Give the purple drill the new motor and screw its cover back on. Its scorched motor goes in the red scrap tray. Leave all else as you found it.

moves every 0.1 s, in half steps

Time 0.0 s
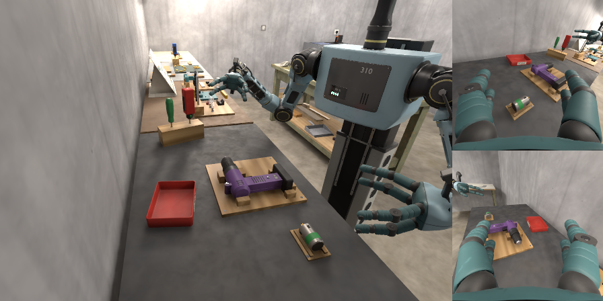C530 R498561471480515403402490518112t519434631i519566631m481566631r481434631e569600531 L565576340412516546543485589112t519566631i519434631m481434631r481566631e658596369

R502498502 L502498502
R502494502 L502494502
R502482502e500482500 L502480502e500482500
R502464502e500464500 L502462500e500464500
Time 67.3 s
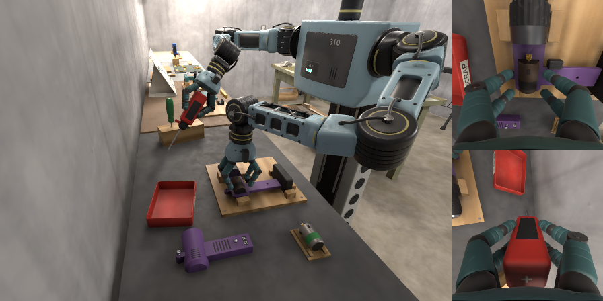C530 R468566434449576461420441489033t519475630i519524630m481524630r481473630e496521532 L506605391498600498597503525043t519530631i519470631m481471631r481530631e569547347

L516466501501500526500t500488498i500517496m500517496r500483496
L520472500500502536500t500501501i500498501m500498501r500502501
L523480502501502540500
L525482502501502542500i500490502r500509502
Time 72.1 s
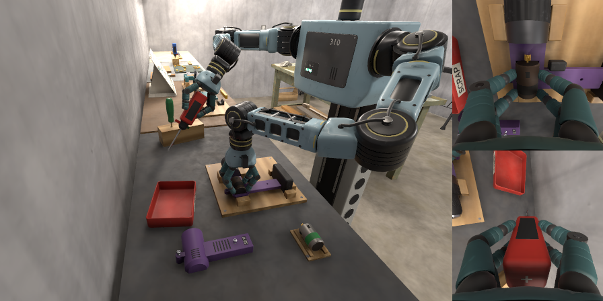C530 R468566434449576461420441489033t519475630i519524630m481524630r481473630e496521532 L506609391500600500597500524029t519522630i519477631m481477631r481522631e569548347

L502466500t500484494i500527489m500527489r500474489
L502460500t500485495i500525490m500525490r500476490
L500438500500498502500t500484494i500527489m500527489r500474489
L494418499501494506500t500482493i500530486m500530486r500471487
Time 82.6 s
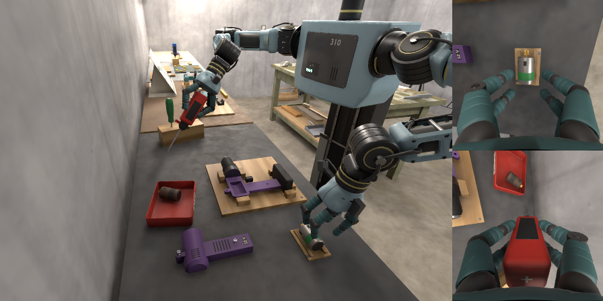C530 R468566433449577461420441489033t519475630i519524630m481524630r481473630e496521532 L551603346487599508596510525042t519529631i519471631m481471631r481529632e631521331

L480528512480498469500
L488530510486500478500
L495534507
L501536504
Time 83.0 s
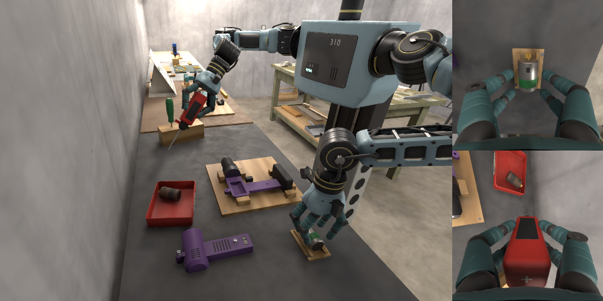C530 R468566433449577461420441489033t519475630i519524630m481524630r481473630e496521532 L548609346500600501597500525042t519529631i519471631m481471631r481529632e621532329

L503534504
L502522502
L502510502
hold
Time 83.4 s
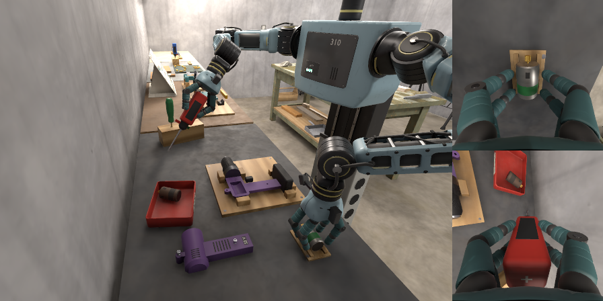C530 R468566433449576461420441489033t519475630i519524630m481524630r481473630e496521532 L548613347500600501597500525042t519529631i519471631m481471631r481529632e620534329

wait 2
Lt500496500i500504500m500505500r500494499
hold
Lt500496500i500504500m500505500
Lt500496500i500504500m500505500r500495500
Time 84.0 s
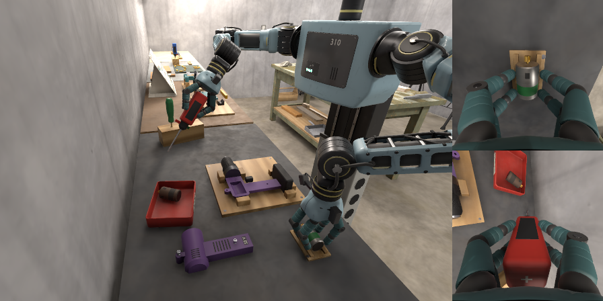C530 R468566433449576461420441489033t519475630i519524630m481524630r481473630e496521532 L549613347500600501597500525034t519525631i519475631m481475631r481525631e620534329

Lt500496500i500504500m500499500r500501500
Lt500501500i500500501m500501500r500499500
Lt500491497i500516495m500517494r500483494
Lt500480492i500531486m500533485r500468485
Lt500473487i500540477m500541477r500459477
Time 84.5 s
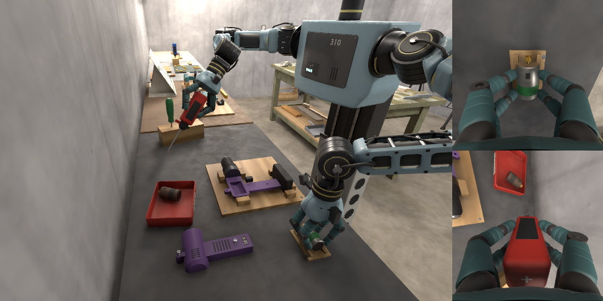C530 R468566433449577461420441489033t519475630i519524630m481524630r481473630e496521532 L549613347500600501597500525029t519523630i519478630m481478630r481523630e620534329

Lt500474489i500539479r500460478
Li500538479
hold
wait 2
L500480502
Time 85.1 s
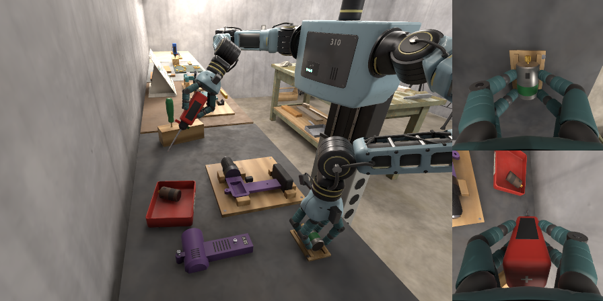C530 R468566434449576461420441489033t519475630i519524630m481524630r481473630e496521532 L549613347500600501597500525028t519522629i519478630m481478630r481522630e620534329

L500458502
L497428505498500502500
L490412514497500507500
L474430535493500517500
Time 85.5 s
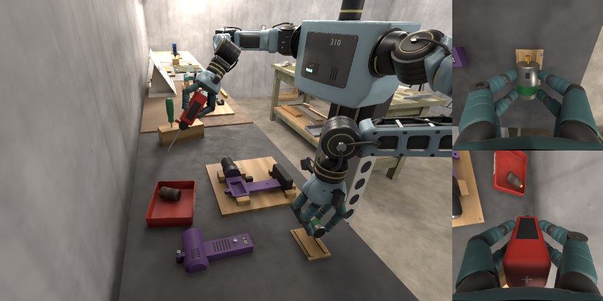C530 R468566433449576461420441489033t519475630i519524630m481524630r481473630e496521532 L547601348497600499597503525028t519522629i519478630m481478630r481522630e621530329

L455462555491500528500
L441488569488500535500
L436496574488500537500
L433496579489500532500e446544503
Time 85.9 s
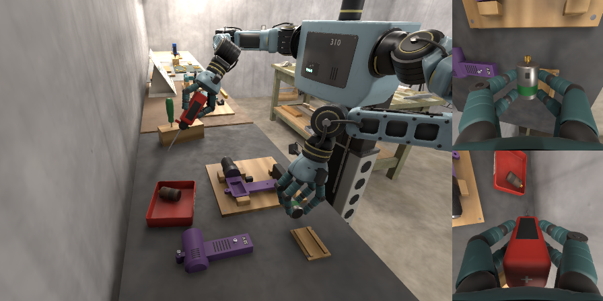C530 R468566433449577461420441489033t519475630i519524630m481524630r481473630e496521532 L536598359477597492594524524027t519521629i519478630m481478630r481522630e617534329

L433496579492500524500
L430496577
L430498575502500500500
L428498576506500487500
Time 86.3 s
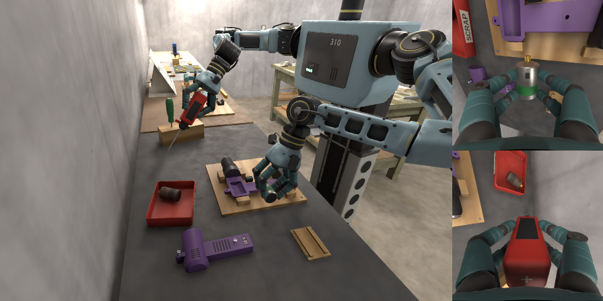C530 R468566434449577461420441489033t519475630i519524630m481524630r481473630e496521532 L523598373472595490592530524027t519521629i519478630m481478630r481522630e602544332

L428496576510500476500
L428496576511502468500
L432498573512502463500
L444510563511502468500
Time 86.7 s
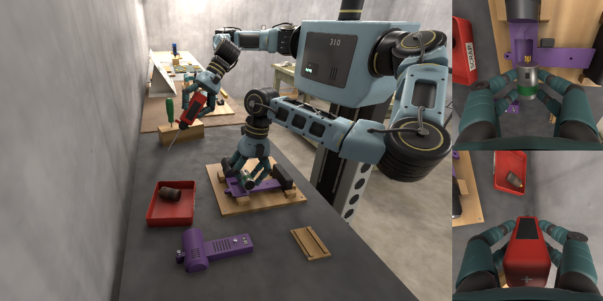C530 R468566434449577461420441489033t519475630i519524630m481524630r481473630e496521532 L510598386492600497597508525027t519521629i519478630m481478630r481522630e579550342

L460520548508500476500
L478518526506500489500
hold
hold
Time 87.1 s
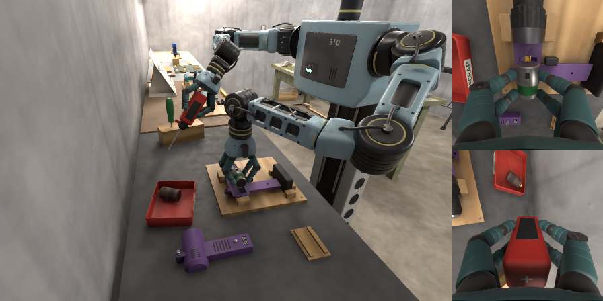C530 R468566434449576461420441489033t519475630i519524630m481524630r481473630e496521532 L506601391501600500597499525027t519521629i519478630m481478630r481522630e570552349

L504498499t500476490i500539478
hold
hold
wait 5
L504498497
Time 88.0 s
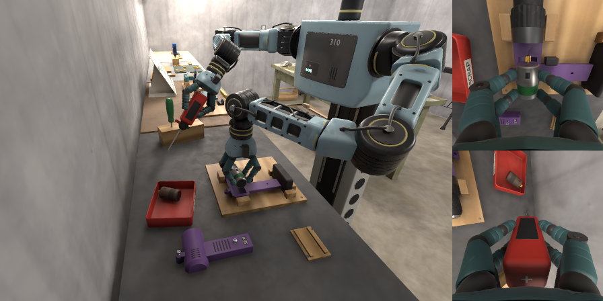C530 R468566434449576461420441489033t519475630i519524630m481524630r481473630e496521532 L506601391500600500597500525027t519521629i519478630m481478630r481522630e570552349

hold
hold
hold
hold
L502502500
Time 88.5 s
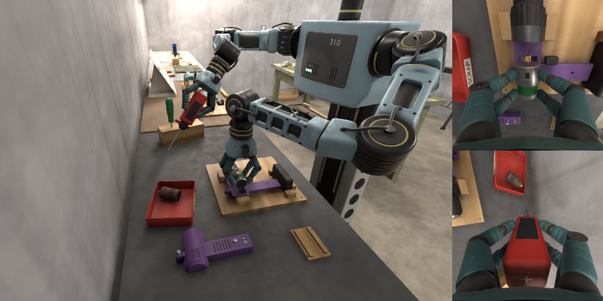C530 R468566434449576461420441489033t519475630i519524630m481524630r481473630e496521532 L506601391500600500597500525027t519521629i519478630m481478630r481522630e570552349

L504506499
L504510499500498500500
L504510497
L504512497
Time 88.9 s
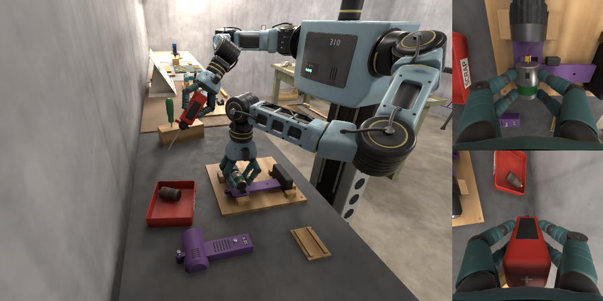C530 R468566434449576461420441489033t519475630i519524630m481524630r481473630e496521532 L506604390500600500597500526027t519521629i519478630m481478630r481522630e571553349

L502512500e498498500
L502512502
L502510502
L504510499
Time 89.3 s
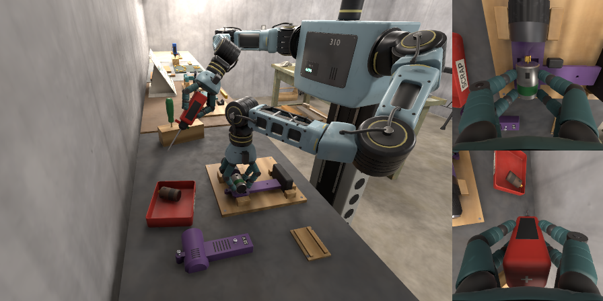C530 R468566434449576461420441489033t519475630i519524630m481524630r481473630e496521532 L506606390500600500597500526027t519521629i519478630m481478630r481522630e571553349

L504510499
L504512499
L502512500
L502510500
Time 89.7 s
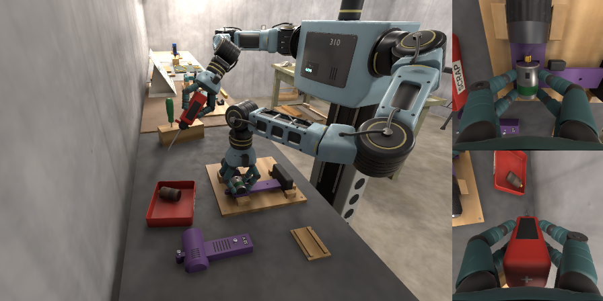C530 R468566434449577461420441489033t519475630i519524630m481524630r481473630e496521532 L506609390500600500597500526027t519521629i519478630m481478630r481522630e571553349

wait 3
Lt500477491i500539477
hold
Lt500487496i500524490m500524491r500477491
Lt500499500i500502500m500502500r500498500
Lt500502500i500498500m500498500r500502500
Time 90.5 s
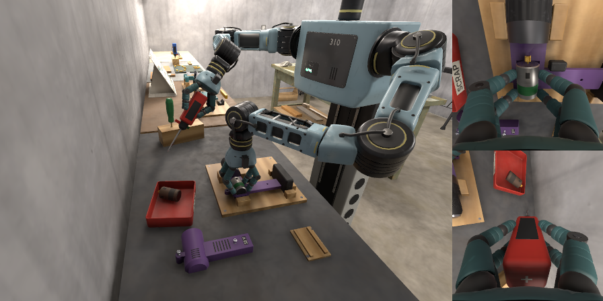C530 R468566434449576461420441489033t519475630i519524630m481524630r481473630e496521532 L506609390500600500597500526030t519523630i519476631m481476631r481523631e571554349

Lt500503500i500496500m500496500r500504500
hold
Lt500502500
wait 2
L504486499
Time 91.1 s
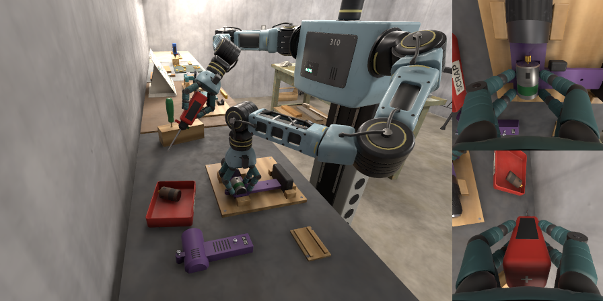C530 R468566434449576461420441489033t519475630i519524630m481524630r481473630e496521532 L506609390500600500597500526036t519525630i519473630m481473631r481527631e571554349

L504458499t500502500
L503442493501494504500t500509500i500492500m500492500r500508500
L503446485502484512500t500509501i500491500r500509500
L506464475503474518500m500492500
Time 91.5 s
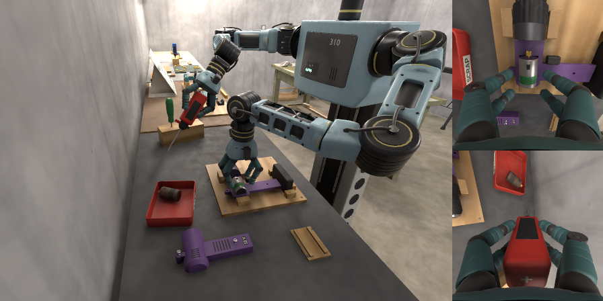C530 R468566434449576461420441489033t519475630i519524630m481524630r481473630e496521532 L506601389497600500596502529048t519532630i519468631m481468631r481532631e572551347

L506478466504468522500t500504501
L506484464506466523500
L506486464506466523500
L506486466504466524500
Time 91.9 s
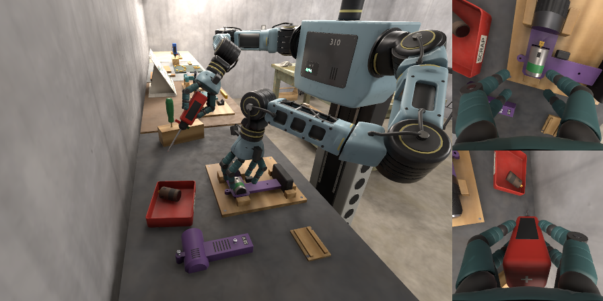C530 R468566434449576461420441489033t519475630i519524630m481524630r481473630e496521532 L506598383483599502586514548055t519536631i519465630m481464631r481535631e580551342

L506486466504464524500
L506486466504464524500
L506486466504464524500
L506486466504466526500
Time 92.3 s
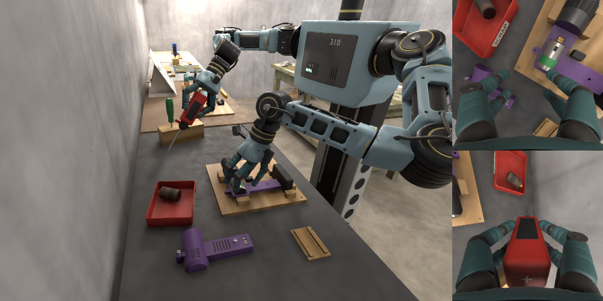C530 R468566434449576461420441489033t519475630i519524630m481524630r481473630e496521532 L507595377469595499570524567055t519536631i519465630m481464631r481535631e589551338

L506486466504466526500e546490482
L506486466506466525500
L506486466506466523500
L506486466506464523500
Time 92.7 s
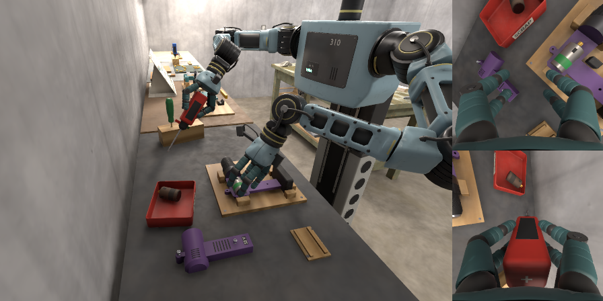C530 R468566434449576461420441489033t519475630i519524630m481524630r481473630e496521532 L507593370455589494550531581055t519536631i519465630m481464631r481535631e598550335

L506486466504464524500
L506488466504464524500
L504490467506466521500
L504496467507464517500
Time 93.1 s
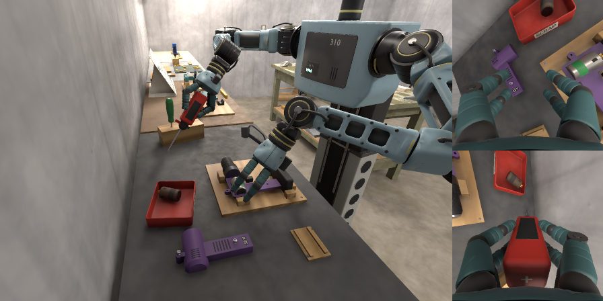C530 R468566434449576461420441489033t519475630i519524630m481524630r481473630e496521532 L508590364445582486526533591055t519536631i519465630m481464631r481535631e604549334

L504502467511464514500
L504506465512464510500
L504512463513464506500
L503516461516464501500
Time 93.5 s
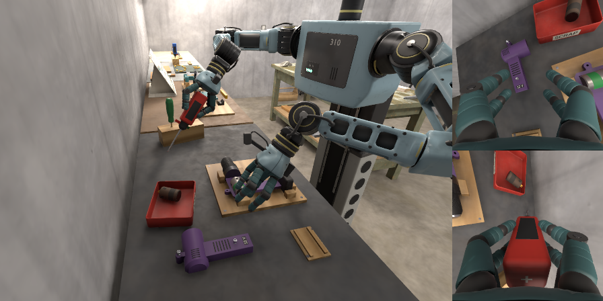C530 R468566434449576461420441489033t519475630i519524630m481524630r481473630e496521532 L508591357444580479503527596055t519536631i519465630m481464631r481535631e607550334

L504522463520464499500
L503524461522464496500
L503528461521464494500
L504522467517468495500
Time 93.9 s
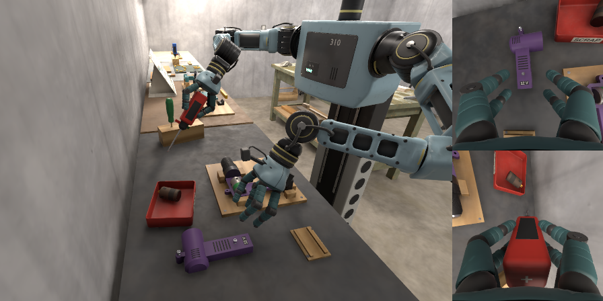C530 R468566434449576461420441489033t519475630i519524630m481524630r481473630e496521532 L508596350450584478481514597055t519536631i519465630m481464631r481535631e607551335

L505514481e494500501
hold
hold
hold
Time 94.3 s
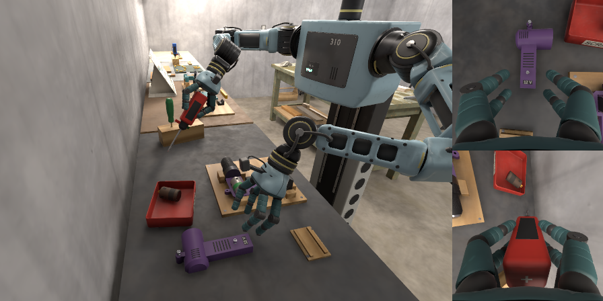C530 R468566434449576461420441489033t519475630i519524630m481524630r481473630e496521532 L508598347453586477473511596055t519536631i519465630m481464631r481535631e607551335

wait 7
L500498502
hold
hold
L502498502
hold
hold
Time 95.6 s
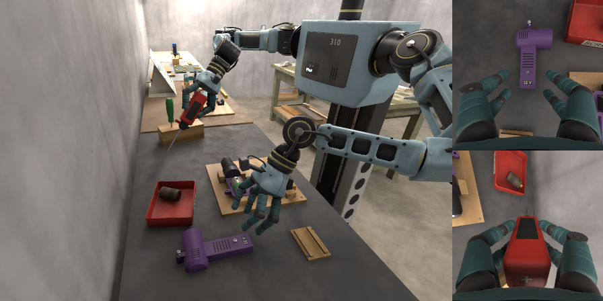C530 R468566434449576461420441489033t519475630i519524630m481524630r481473630e496521532 L508598347453586477473511596055t519536631i519465630m481464631r481535631e607551335

L493508497508500486500
L482518491514498473500
L476526488518498464500
L474526488518500462500
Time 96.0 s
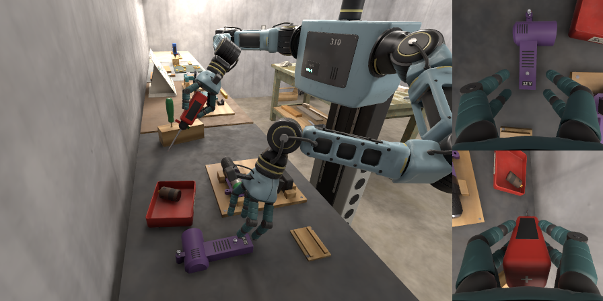C530 R468566434449576461420441489033t519475630i519524630m481524630r481473630e496521532 L505602346468593484474507596055t519536631i519465630m481464631r481535631e599553337

L476526490518500462500
L476524490518500464500
L478526490518500466500
L478526492517500469500m500501500r500500501
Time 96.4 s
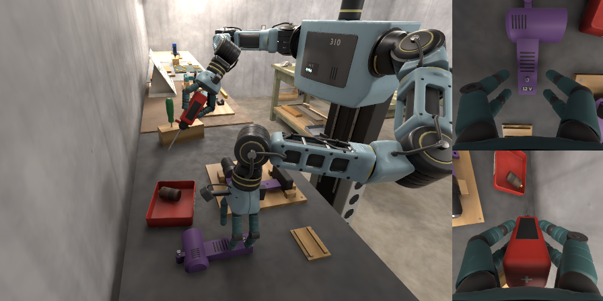C530 R468566434449576461420441489033t519475630i519524630m481524630r481473630e496521532 L501607344490599496475501597055t519536631i519465630m481464631r481535631e585554341

L485530495510500476500t500495500i500508500m500508500r500492500
L491534497505498485500t500497500i500502500m500503500r500498500
L498538498t500492499i500511499m500511499r500489498
L502538500t500500501i500499500m500499500r500501500
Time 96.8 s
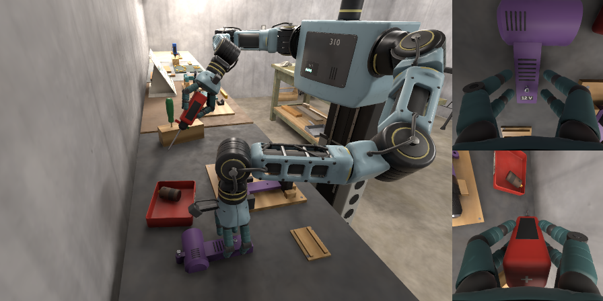C530 R468566434449576461420441489033t519475630i519524630m481524630r481473630e496521532 L499614343500600500474500597043t519530631i519471630m481471631r481529630e576554346

L504526499500500500500t500501500
Lr500505501
Li500497501
L502500502
Lt500494500i500506500m500506500r500494500
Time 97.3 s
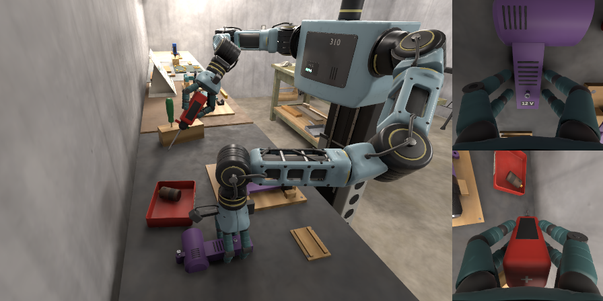C530 R468566434449576461420441489033t519475630i519524630m481524630r481473630e496521532 L499616343500600500474500597050t519533631i519467631m481468631r481533631e576555347

Lt500498500i500504500m500504500r500496500
Lt500488498i500518496m500518496r500482496
Lt500495500i500505500m500505500r500495500
Lt500499500i500500501m500499500r500501500
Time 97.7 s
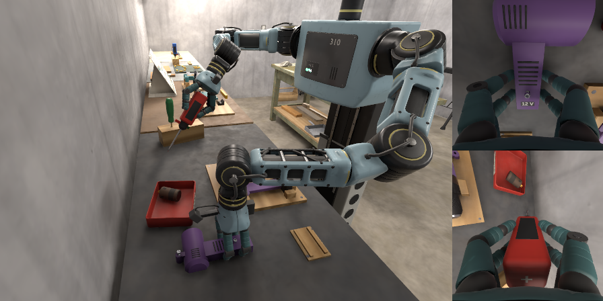C530 R468566434449576461420441489033t519475630i519524630m481524630r481473630e496521532 L499616343500600500475500597037t519527631i519474631m481474631r481527631e576555347

Lt500491498i500515496m500516496r500483496
Lt500480493i500532487m500532487r500467487
Lt500472488i500541478m500542478r500458478
hold
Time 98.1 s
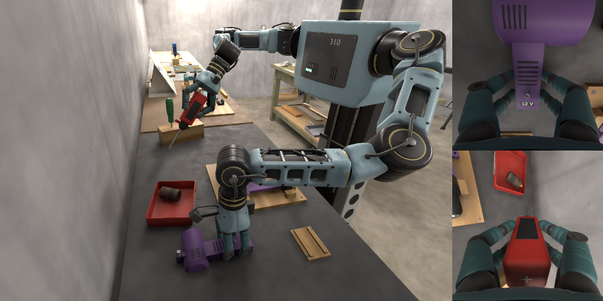C530 R468566434449576461420441489033t519475630i519524630m481524630r481473630e496521532 L499616343500600500474500597033t519525630i519475631m481475631r481525631e576555347

Lt500474489
hold
hold
L502478502
L502454502
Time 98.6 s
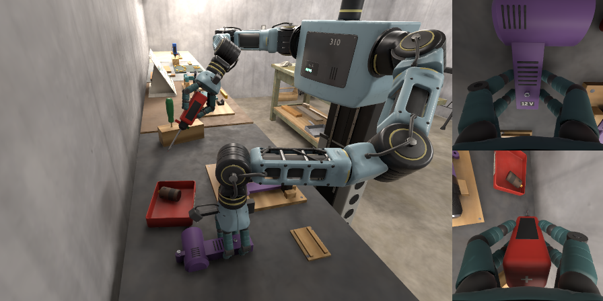C530 R468566434449577461420441489033t519475630i519524630m481524630r481473630e496521532 L499614343500600500475500597033t519525630i519475631m481475631r481525631e576555347

L503422504e501474482
L506402509
L520412533
L533438561
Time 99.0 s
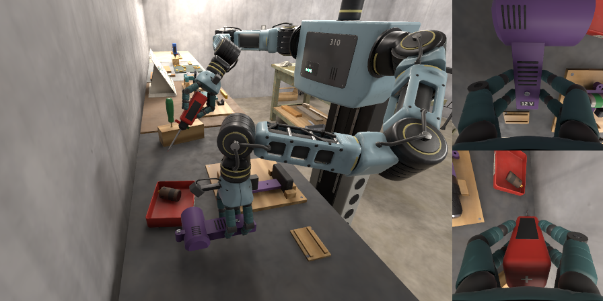C530 R468566434449577461420441489033t519475630i519524630m481524630r481473630e496521532 L501600347500600500475500597033t519525630i519475631m481475631r481525631e577551343

L548466589
L555484604
L560492611
L560494613
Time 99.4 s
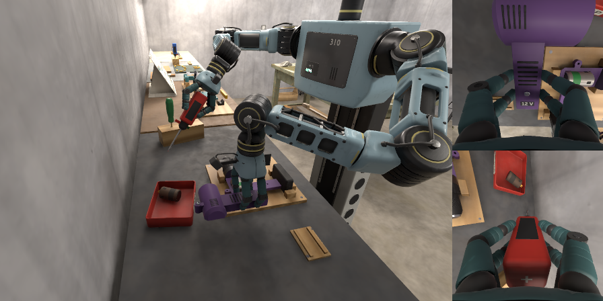C530 R468566434449576461420441489033t519475630i519524630m481524630r481473630e496521532 L510596365499600499474500597033t519525630i519475631m481475631r481525631e583554343

L561494615
L559494616e501512508
L559496616e493504505
L558498610e488508512
